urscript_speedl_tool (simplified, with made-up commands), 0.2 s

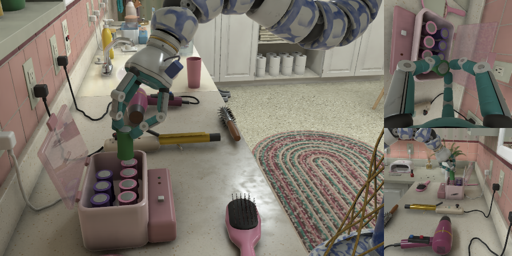R -124 281 588, -43 76 -49, -90 -40 17, 24, tips 0 -24 146, 9 6 141, -21 12 146. Camera 458, 0 44 90, 100 0 0

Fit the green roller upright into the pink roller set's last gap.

speedl(in_tool([-0.048, 0.114, 0.038, -0.02, 0.00, -0.06]), a=5)
rq_move(240)
set_thumb([0.000, 0.000, 0.000])
set_index([0.000, 0.000, 0.000])
set_middle([0.000, 0.000, 0.000])
